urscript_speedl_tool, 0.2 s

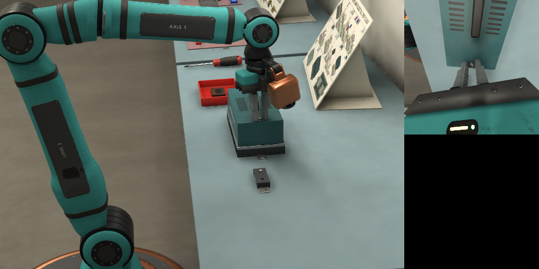R 109 672 1496, -1 100 0, 92 1 38, 18. Base. Camera 782, -2 43 90, 100 5 0

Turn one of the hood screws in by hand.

speedl(in_tool([-0.004, -0.001, 0.000, -0.02, -0.01, -2.03]), a=5)
rq_move(214)
set_base([0.000, 0.000, 0.00])
